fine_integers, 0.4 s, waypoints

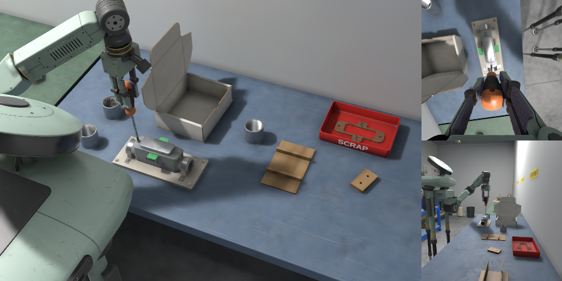R 569 73 239, 0 0 -100, -99 17 0, 31. Base. Camera -342 -640 1249, 61 32 -72, 43 -90 -5
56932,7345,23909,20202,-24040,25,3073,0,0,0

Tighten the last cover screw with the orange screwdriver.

56841,7177,23922,28746,-12534,-69,19,2,14,0
